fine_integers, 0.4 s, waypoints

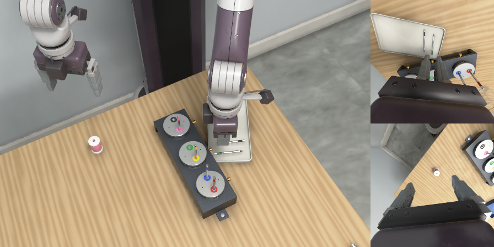R 360 -321 213, 0 0 -100, 44 90 0, 94. L 505 -28 88, -1 0 -100, 96 -27 -1, 16. Camera 1004 -222 983, -53 11 -84, 27 96 -4
35983,-32120,21257,7148,30580,70,9400,50506,-2796,8751,-25033,-18965,123,1571

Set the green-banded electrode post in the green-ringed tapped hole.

35928,-32108,21277,7146,30582,75,9400,50492,-2403,8408,-14531,-27431,174,1571
